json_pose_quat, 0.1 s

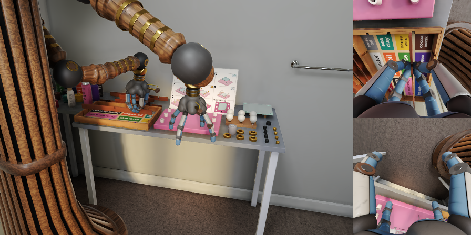R 409 -458 96, 0 0 -100, 0 100 0, 195, tips 0 -110 179, 109 0 179, 0 109 179, -109 0 179. L 500 -52 82, 0 16 -99, -44 -89 -14, 5, tips 0 12 177, 12 -1 177, 1 -12 177, -12 1 177. Base. Camera -559 -1001 653, 77 50 -40, 55 -84 2
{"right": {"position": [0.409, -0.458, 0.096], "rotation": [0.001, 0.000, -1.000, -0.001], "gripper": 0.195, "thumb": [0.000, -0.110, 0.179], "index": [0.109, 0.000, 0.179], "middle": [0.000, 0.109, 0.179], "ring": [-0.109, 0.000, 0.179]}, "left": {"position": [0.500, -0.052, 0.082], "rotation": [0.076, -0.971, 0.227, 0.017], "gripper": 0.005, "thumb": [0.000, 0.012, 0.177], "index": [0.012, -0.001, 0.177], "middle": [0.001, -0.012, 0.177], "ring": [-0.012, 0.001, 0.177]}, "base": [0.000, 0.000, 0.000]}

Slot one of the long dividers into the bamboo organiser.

{"right": {"position": [0.410, -0.458, 0.095], "rotation": [0.000, 0.000, -1.000, -0.001]}, "left": {"position": [0.497, -0.053, 0.079], "rotation": [0.078, -0.970, 0.228, 0.024], "gripper": 0.000, "thumb": [0.000, -0.009, 0.163], "index": [-0.019, 0.008, 0.154], "middle": [-0.003, 0.018, 0.154], "ring": [0.016, -0.006, 0.157]}}
